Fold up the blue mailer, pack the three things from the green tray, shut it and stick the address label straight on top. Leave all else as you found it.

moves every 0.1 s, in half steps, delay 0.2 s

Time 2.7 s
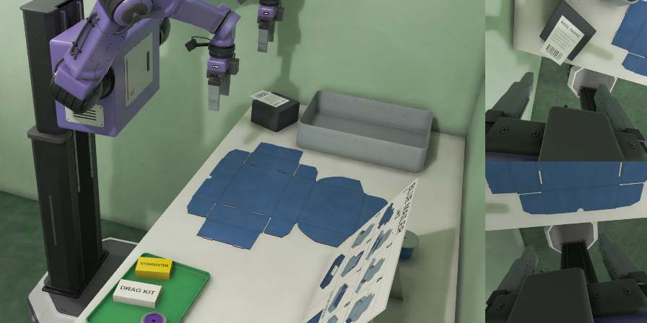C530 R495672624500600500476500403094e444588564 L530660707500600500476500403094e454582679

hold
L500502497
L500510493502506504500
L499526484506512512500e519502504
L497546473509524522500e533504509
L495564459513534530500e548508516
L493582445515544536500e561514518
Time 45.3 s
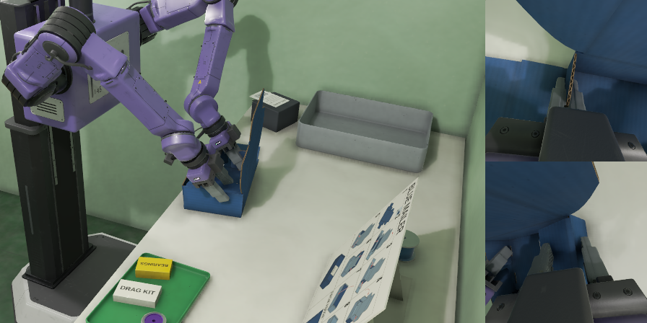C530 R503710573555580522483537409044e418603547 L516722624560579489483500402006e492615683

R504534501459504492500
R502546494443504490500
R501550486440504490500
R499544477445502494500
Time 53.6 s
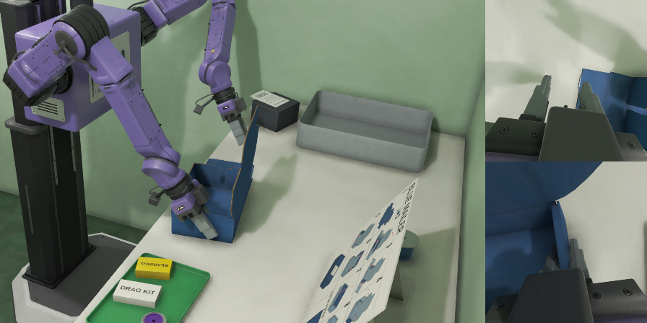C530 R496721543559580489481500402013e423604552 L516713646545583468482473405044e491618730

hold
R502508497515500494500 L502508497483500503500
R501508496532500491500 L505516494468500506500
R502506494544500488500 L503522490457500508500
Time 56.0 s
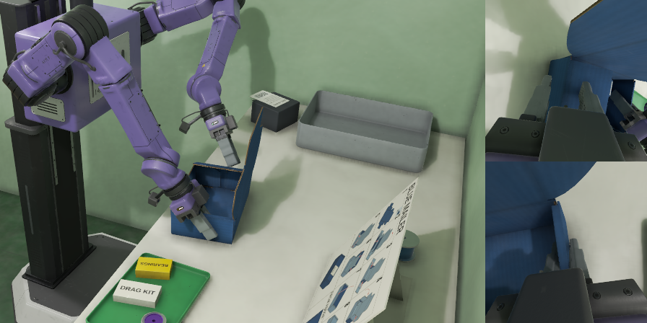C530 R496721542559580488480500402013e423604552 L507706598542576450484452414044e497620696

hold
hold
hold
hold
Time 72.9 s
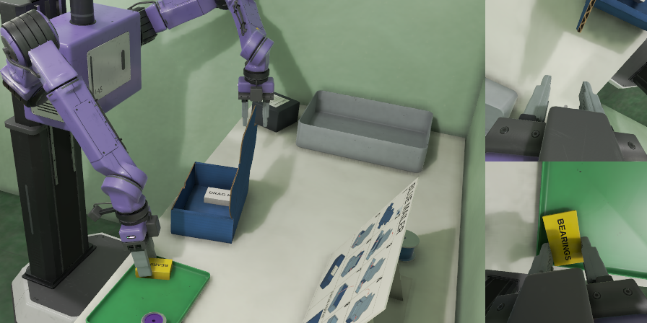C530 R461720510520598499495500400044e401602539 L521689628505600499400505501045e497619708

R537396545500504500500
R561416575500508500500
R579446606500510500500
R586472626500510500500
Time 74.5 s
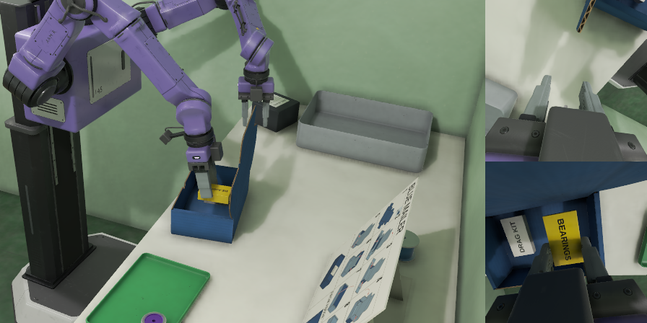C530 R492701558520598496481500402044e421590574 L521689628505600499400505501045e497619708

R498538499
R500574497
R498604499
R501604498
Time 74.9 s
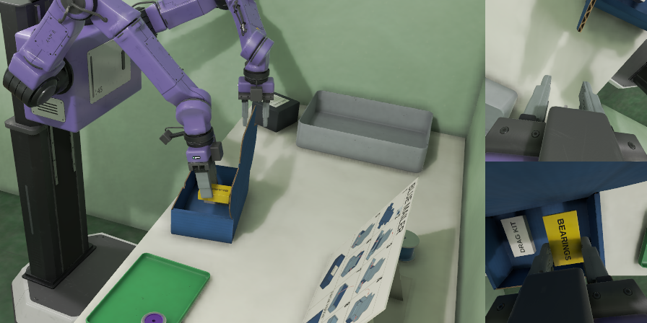C530 R492701558520598496481500402044e421590574 L521689628505600499400505501045e497619708

R500584500
R500556500
R499530502
hold
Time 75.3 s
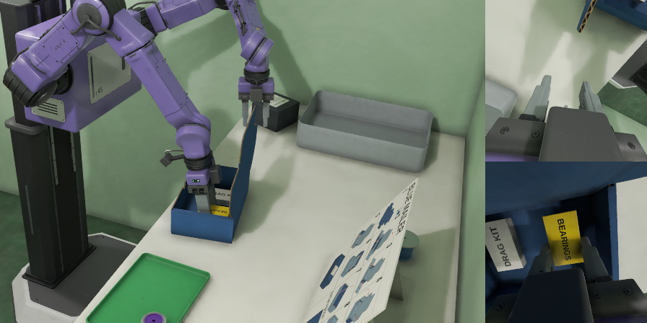C530 R492719558520598496481500402044e431599571 L521689628505600499400505501045e497619708

hold
hold
R500500500500500500518
hold
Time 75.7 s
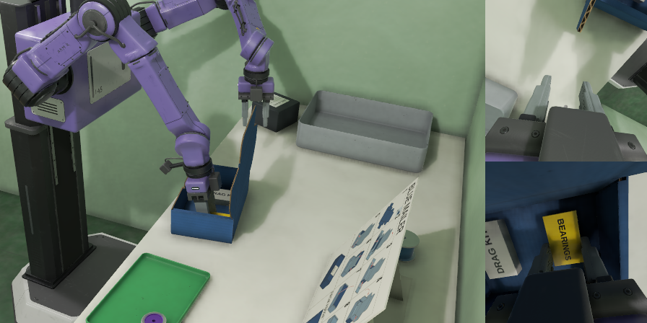C530 R492721558520598496481500402044e432600571 L521689628505600499400505501045e497619708

hold
hold
R500496500
R500474500
R500444500
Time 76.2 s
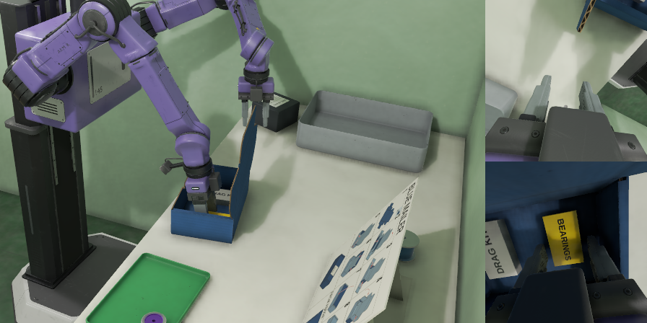C530 R492721558520598496481500402062e432600571 L521689628505600499400505501045e497619708

R500410500
R498388496
R491390468500506500500
R483406435500512500500e436464475
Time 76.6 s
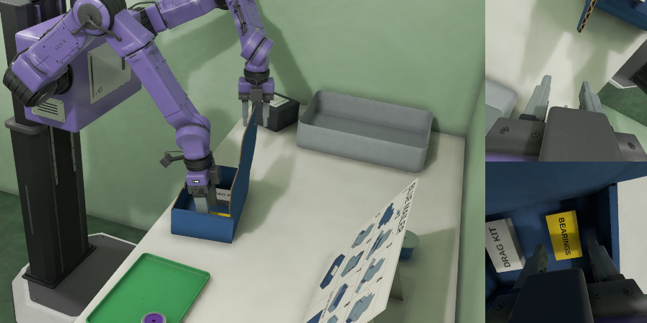C530 R492714558520598496481500402062e428596572 L521689628505600499400505501045e497619708

R472440390500518500500e450484453
R466472355502524501500e465500437
R461494334502528501500e478514429
R459506327500530500500e485524426
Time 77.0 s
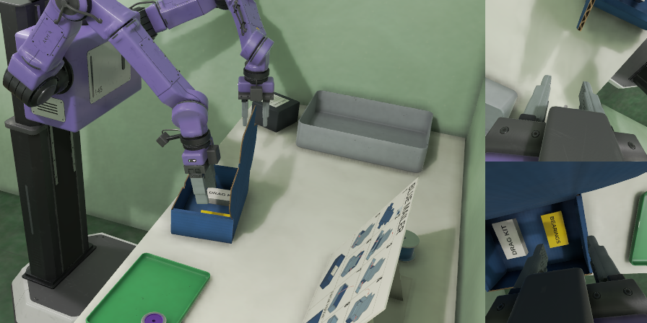C530 R489698547521598494475500403062e416590567 L521689628505600499400505501045e497619708

R458510325499530502500e488532426
R458514325497530500500
R458518325499530502500
R458522325497532500500
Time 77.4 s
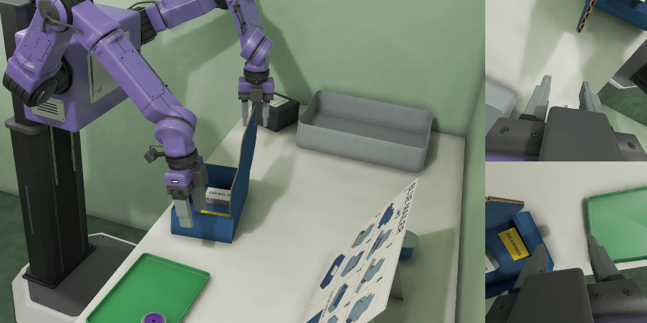C530 R483698519519598492459501409062e414594555 L521689628505600499400505501045e497619708

R459524323498532499500
R461526324498532499500
R461526324498530499500
R461524334497528500500
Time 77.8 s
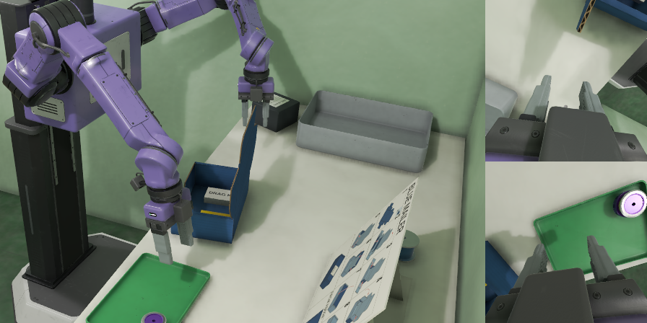C530 R476702491517598489444500417062e413604543 L521689628505600499400505501045e497619708

R470516379497520500500
R483508433
hold
R501498496498502499500
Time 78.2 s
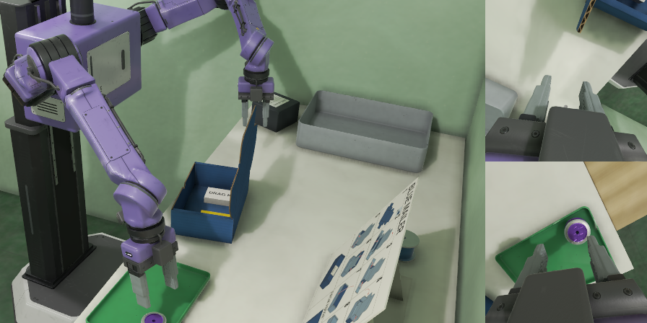C530 R469705467515598487433500426062e414616534 L521689627505600499400505501045e497619708

hold
hold
R500536500
R499568502
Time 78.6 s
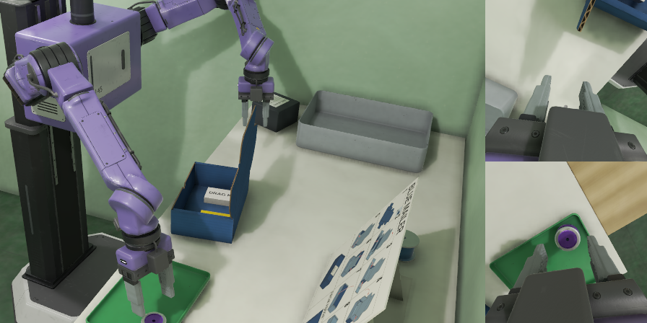C530 R469705465515598486432500427062e414617534 L521689628505600499400505501045e497619708

R498588503
R498582499
R498556499
hold
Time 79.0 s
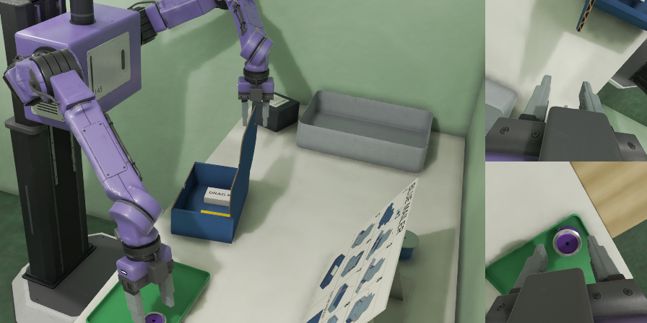C530 R469715466515598486432500427062e416623532 L521689628505600499400505501045e497619708

hold
hold
hold
hold
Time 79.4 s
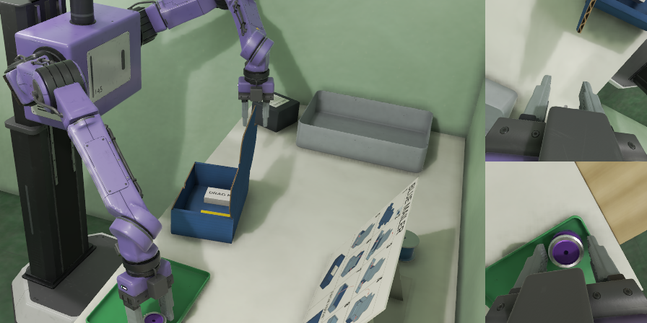C530 R469720465515598486432500427062e416625531 L521689628505600499400505501045e497619708

R500500500500500500484
hold
hold
hold
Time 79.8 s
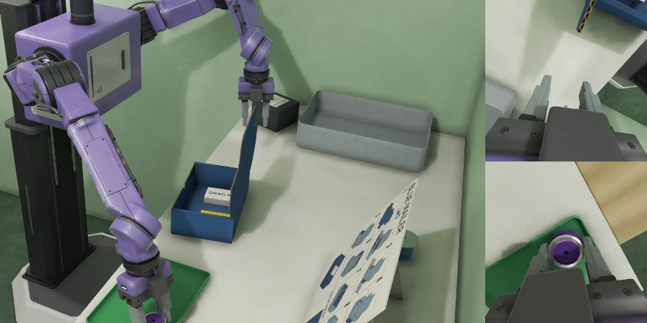C530 R469720465515598486432500427048e416625531 L521689628505600499400505501045e497619708

R500478500500500500497
R500438503
R504406518500490500500
R512394551500472500500
R519410586500450500500
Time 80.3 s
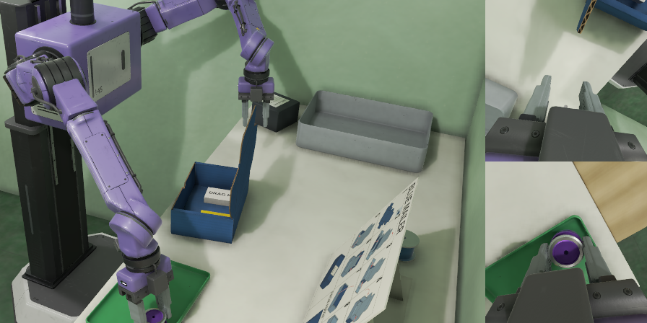C530 R469713466516598486433500426048e415620532 L521689628505600499400505501045e497619708

R526438619500432500500
R532464638502420501500
R534478649500414503500
R536484653500412500500
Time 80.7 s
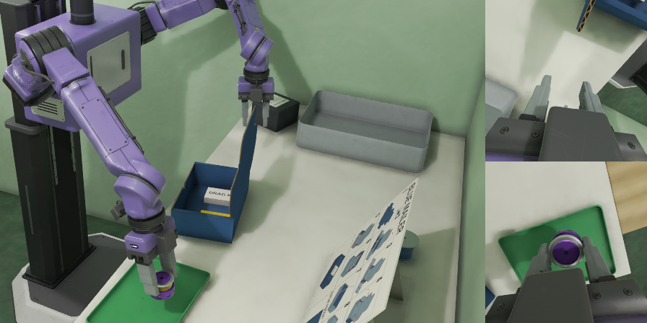C530 R473701482519598491459500409048e409607538 L521689628505600499400505501045e497619708

R536486653500412500500
R535488655500412500500
R535490655502412501500
R532494655502412501500
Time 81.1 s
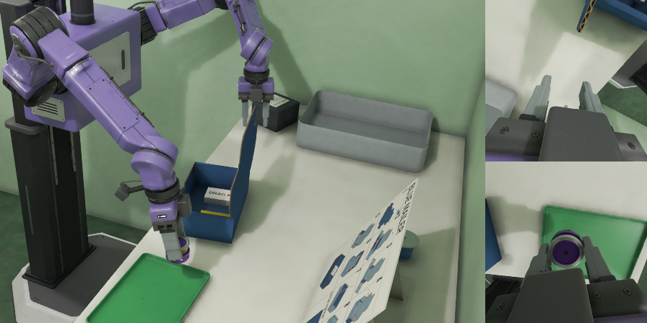C530 R478699503521598499501499400048e406602540 L521689628505600499400505501045e497619708

R529498656502412501500e503500502
R529502656500412500500
R527506655501412498500
R526506653503412500500
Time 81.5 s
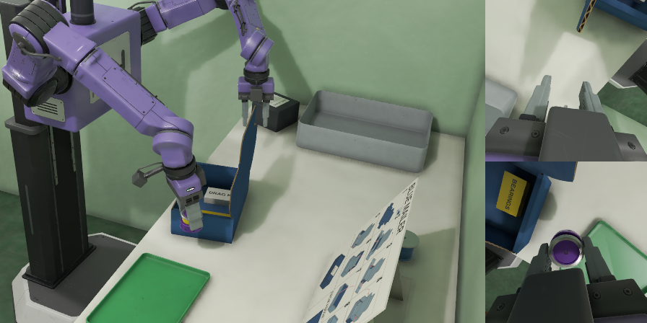C530 R484698531517598510553499415048e406600543 L521689628505600499400505501045e497619708

R525508655502412501500
R525506655502412501500
R525508655500412500500
R521506630501428498500
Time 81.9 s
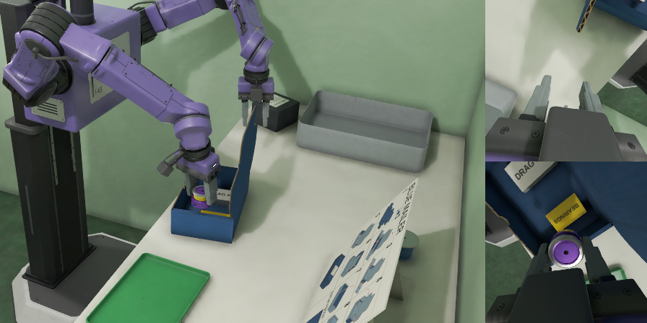C530 R489700555510598517587500451048e412602545 L521689628505600499400505501045e497619708

R514504582501454498500
hold
hold
hold
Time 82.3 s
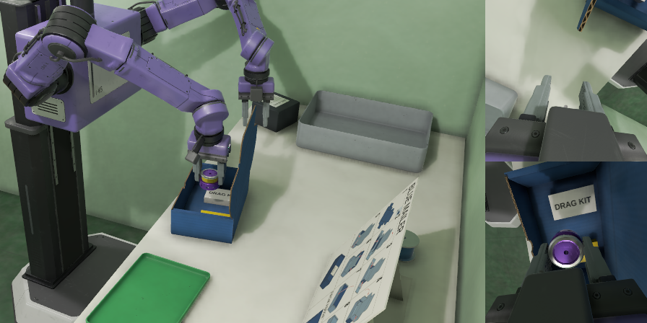C530 R492700572504598519598500481048e419603548 L521689628505600499400505501045e497619708

hold
R502536501
R500572500
R500600500
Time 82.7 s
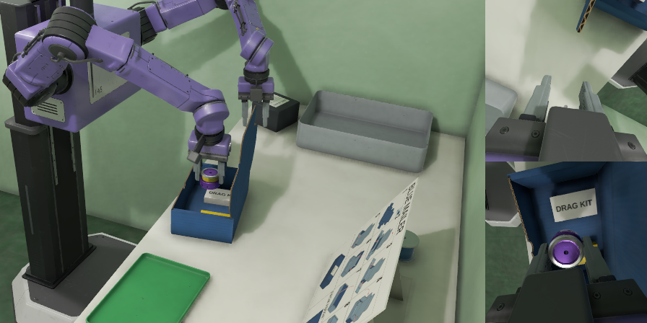C530 R492701572504598520598499481048e419604548 L521689628505600499400505501045e497619708

R500600500
R498580499
R497556500
R497530500
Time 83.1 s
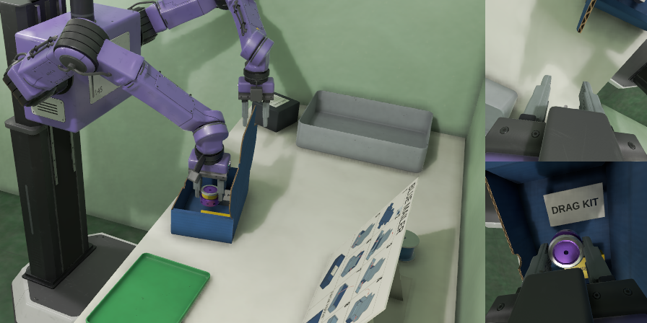C530 R492717572504598520598500481048e426611547 L521689628505600499400505501045e497619708

hold
R500504500
hold
hold
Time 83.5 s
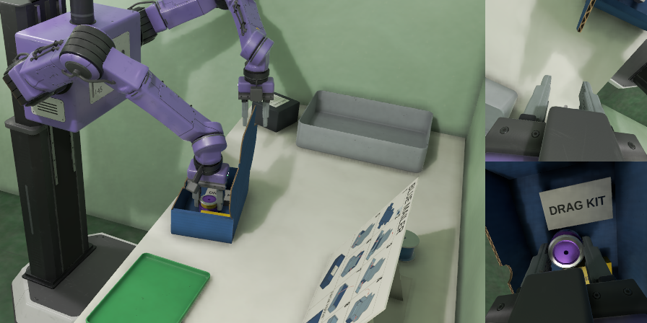C530 R492721572504598520598500481048e427612547 L521689628505600499400505501045e497619708

R500500500500500500514 L502496477502510504500
R500496500 L506492452502520507500
R500474500 L508488432503530510500
R501446498 L509488427503530512500e508524422
R500410500 L505490446501522508500
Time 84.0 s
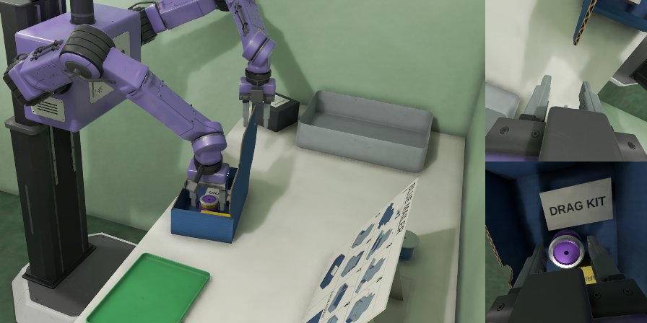C530 R492720572504598520598500481062e427612547 L522688622502600500401502510045e498620702

R500388497 L501494471
R497386478499500502500
R492398450496502502500 L498498499500502500500
R489428414492504504500
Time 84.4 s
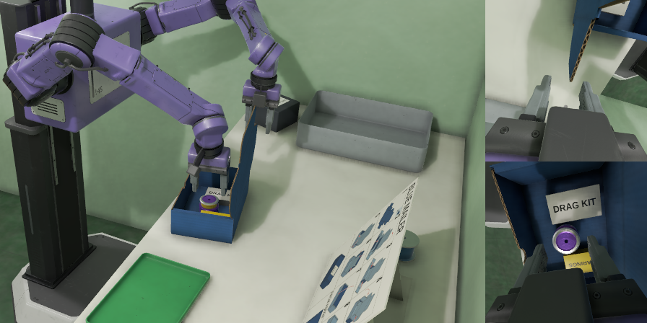C530 R492707572505598520598499481062e422607547 L522687615498600501402498519045e498623695

R485456386489504504500
R484478371489506504500 L501500498
R484486364489506504500e472514467
R484488361488506503500e478518469
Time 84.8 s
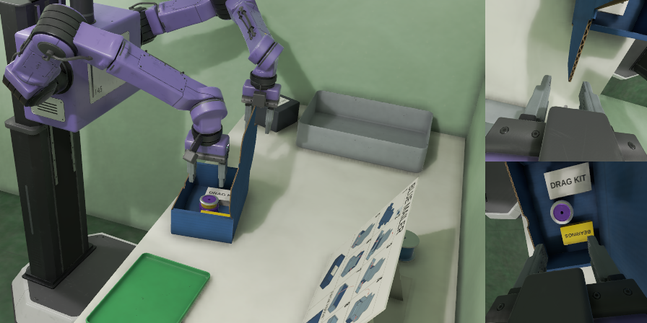C530 R490695558503599516598500479062e415602546 L522687615498600501402498520045e498623695

R487488363486506505500e486518475
R505484369485506506500
R532478382485506506500
R573470412484506505500
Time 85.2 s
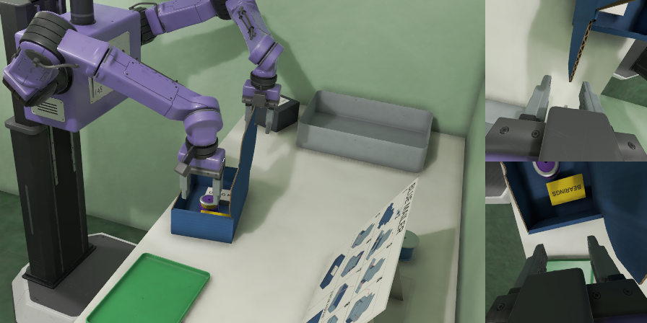C530 R487693536501600510597501476062e410604541 L522687615498600501402498520045e498623694

R598468445485506504500
R584474477
R551486495
hold
